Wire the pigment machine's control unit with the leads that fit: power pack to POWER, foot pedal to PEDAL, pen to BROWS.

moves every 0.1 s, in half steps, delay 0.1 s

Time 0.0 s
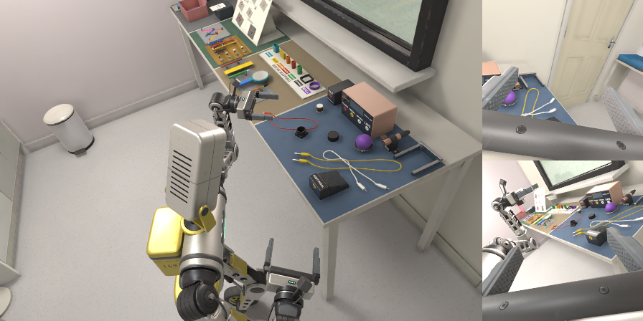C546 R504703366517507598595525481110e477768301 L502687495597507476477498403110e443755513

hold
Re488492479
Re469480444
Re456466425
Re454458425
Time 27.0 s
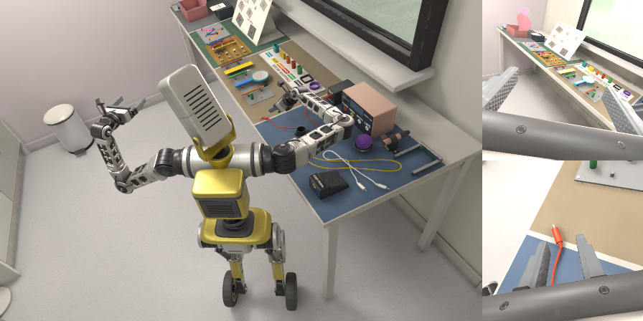C546 R495765590438566543557500582034e563729502 L354687542534507594594498466110e330755485

R489526500500484500500
R493520501
R497510503500498500500
R499502501
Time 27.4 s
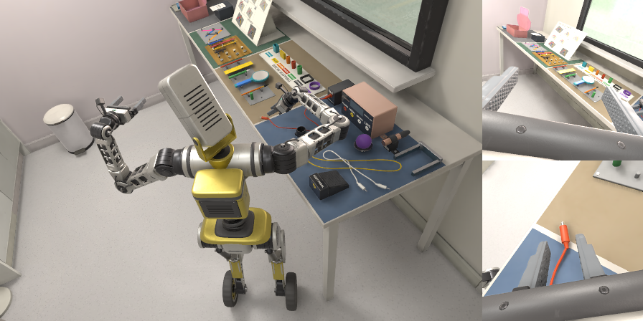C546 R493770590432566533545501589034e560732506 L354687542534507594594498466110e330755485

hold
hold
hold
R489518505500500500492
R474536511
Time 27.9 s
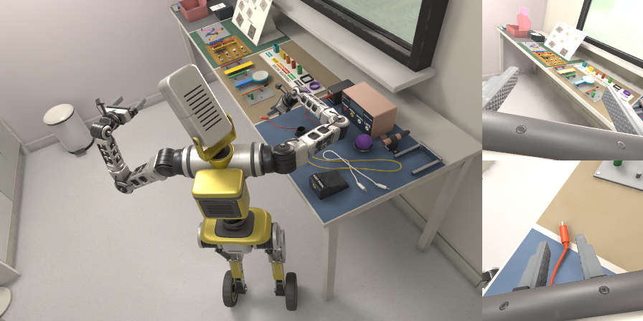C546 R492770590432566533544500590034e560733506 L354687542534507594594498466110e330755485

R469542513
R471538513
R477534514
R480530511
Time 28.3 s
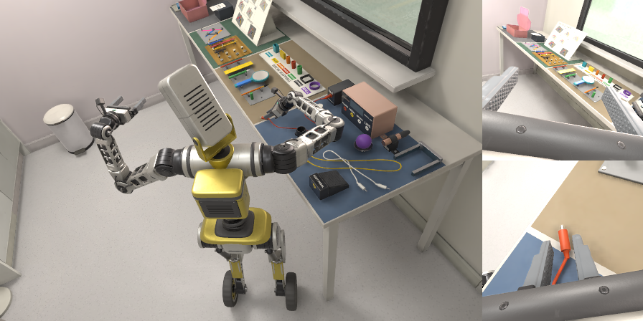C546 R486778592432566533544501590026e555736509 L354687542534507594594498466110e330755485

R489518505
R496506501
R500502500
hold
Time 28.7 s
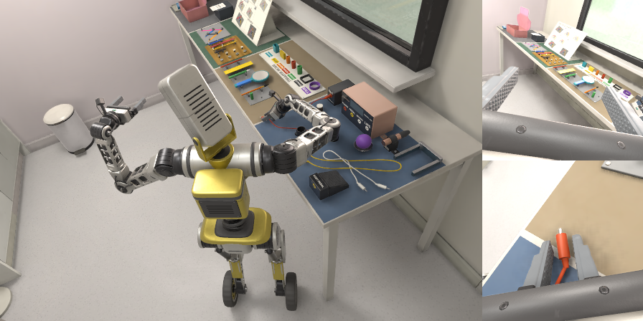C546 R484782594432566533544500590026e552739511 L354687542534507594594498466110e330755485

R500500500500500500474
hold
hold
hold
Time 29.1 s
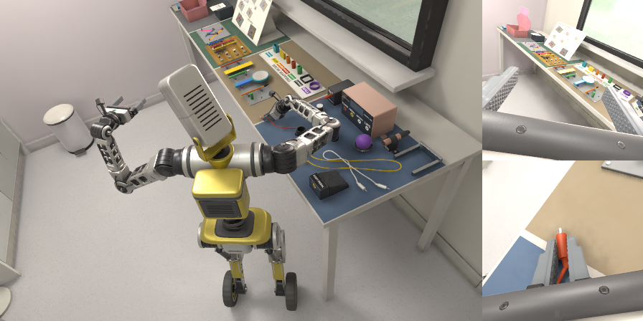C546 R484782594432566533544500590013e552739511 L354687542534507594594498466110e330755485

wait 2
R504478499500502500500
R510456496500506500500
R514448497500518500500
R516454499500530500500
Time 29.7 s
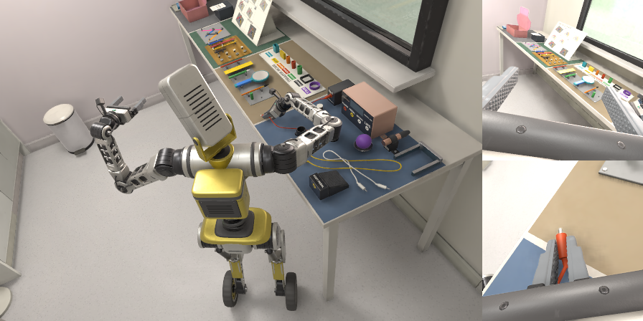C546 R485778594433566535546500589012e554736510 L354687542534507594594498466110e330755485

R520460500501536501500
R527468499501536501500
R535474497500536500500
R547476494500536500500
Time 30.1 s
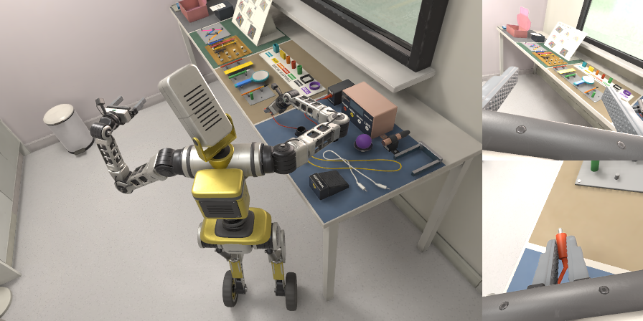C546 R489769593444565551567500574012e561729506 L354687542534507594594498466110e330755485

R557476493499536501500e525472471
R561480491499536501500
R561482491500536500500
R558484491500538500500
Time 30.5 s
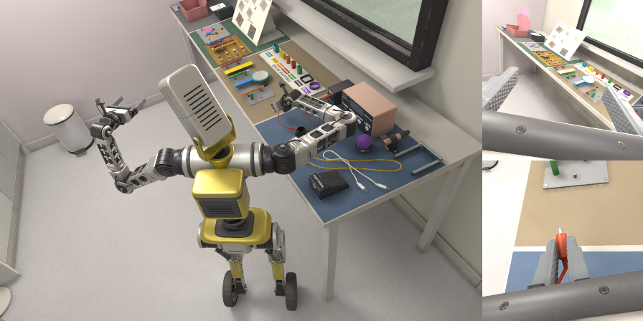C546 R499764592457565563583500556012e566724499 L354687542534507594594498466110e330755485

R557484493500538500500
R557488493500536500500
R558490491499536501500
R557490490500536500500
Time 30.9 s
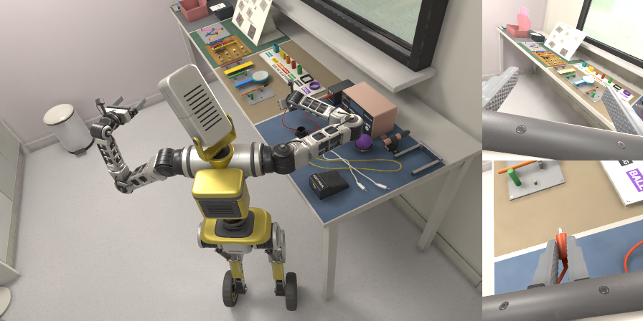C546 R512760590477565573595500531012e570723493 L354687542534507594594498466110e330755485

R557492490500536500500
R557492490500538500500
R558494489500538500500
R557498487499536499500
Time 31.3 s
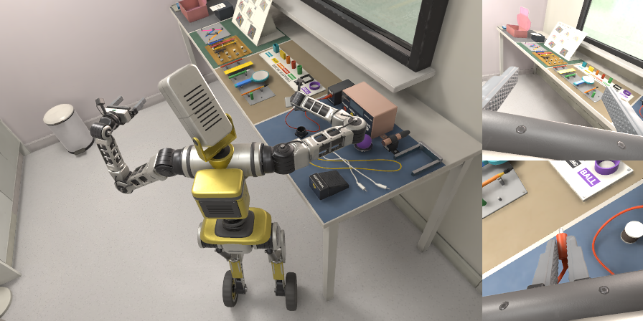C546 R527758588500565576600500499013e571723489 L354687542534507594594498466110e330755485

R557500487499536499500e504494493
R557500487500536500500e503494494
R557502487500536500500e500496500
R557504487500536500500
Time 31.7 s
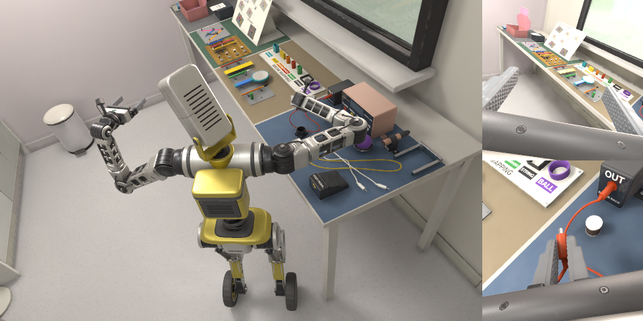C546 R540758585521565573596500472013e572722488 L354687542534507594594498466110e330755485

R557504487500536500500
R557506484500536500500
R556508483500536500500
R557508484499536499500
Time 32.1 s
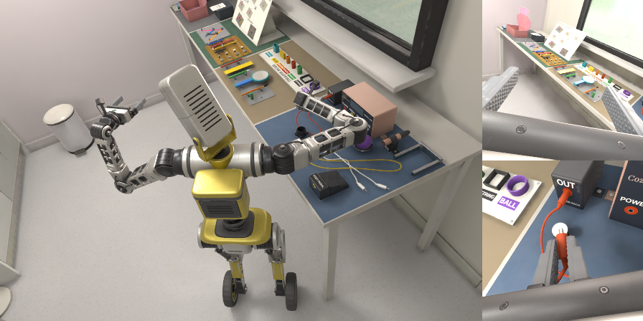C546 R553759582541565564584501446013e572722488 L354687542534507594594498466110e330755485

R563512484499536499500
R568514482500536500500
R563514482500536500500
R548516484500536500500
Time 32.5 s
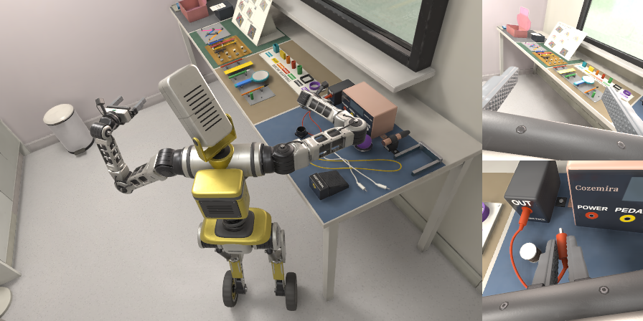C546 R565761578555565552569500427013e572724488 L354687542534507594594498466110e330755485

R533522491500536500500
R521528496501534499500
R516534499501524499500
R513536502500510500500
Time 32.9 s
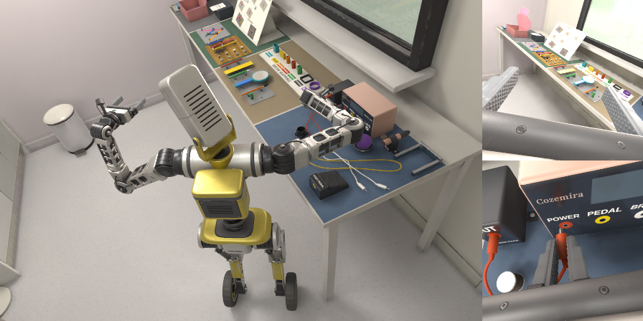C546 R575766576569565533543500410013e569726493 L354687542534507594594498466110e330755485

R507524502
R501508501500500500500
R499502501
hold
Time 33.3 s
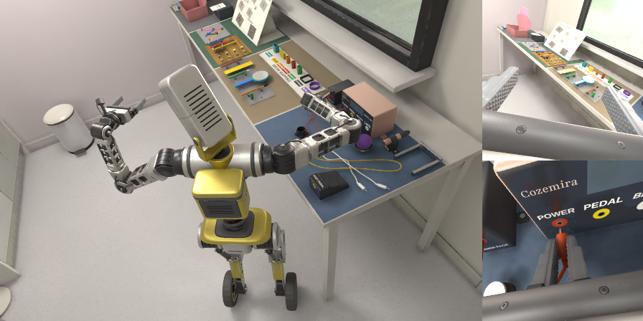C546 R577771576570565530539500408013e568728494 L354687542534507594594498466110e330755485

hold
hold
R507500502e500490503
R513500502e500492503
R511498503
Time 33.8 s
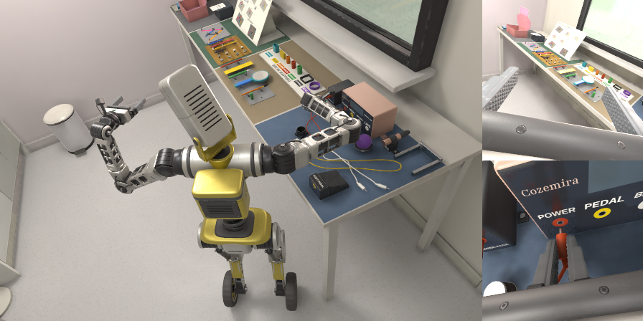C546 R577772576570565530539500408013e568727495 L354687542534507594594498466110e330755485

R507500502
R506500503
R506500503
R506500503
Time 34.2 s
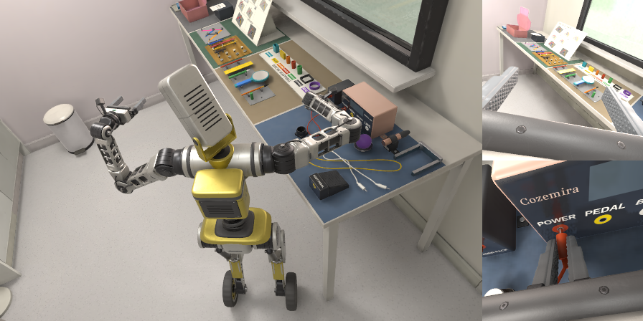C546 R579771577570565530539500408013e568727494 L354687542534507594594498466110e330755485

hold
hold
R513500505
R521500508
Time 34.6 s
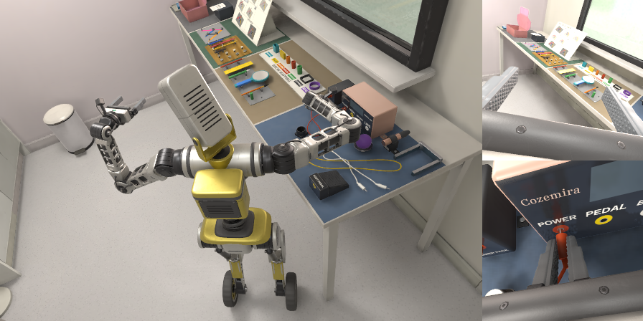C546 R579771577570565530539500408013e568727494 L354687541534507594594498466110e330755485

R529500511
R532500513
R531500512
hold
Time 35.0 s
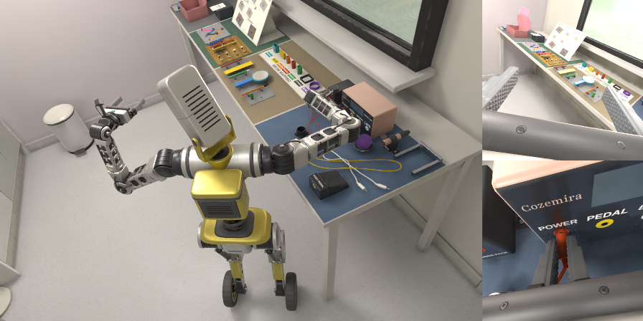C546 R580771577569567529539500408013e568727495 L353687541534507594594498466110e330755485

R522502509
hold
R521502508
R513502505
R504500502
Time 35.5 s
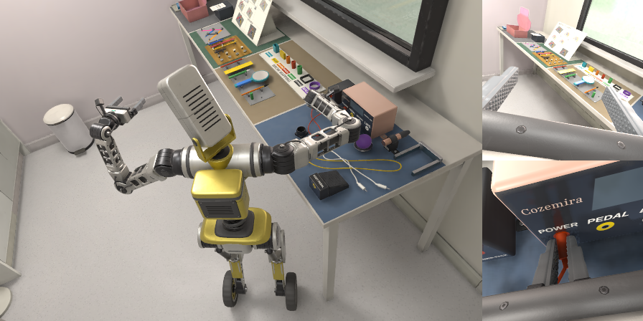C546 R581771578569566529539500408013e568727495 L353687541534507594594498466110e330755485

R500500500
R497500497
hold
hold
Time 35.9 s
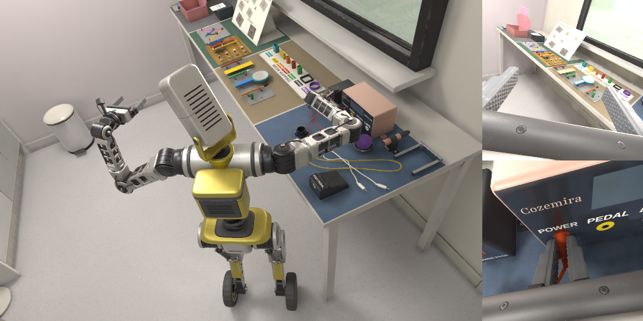C546 R581771578570565530539501408013e569727494 L354687542534507594594498466110e330755485

R496500498499502499514
hold
R496500498500500500500
R500500500
hold
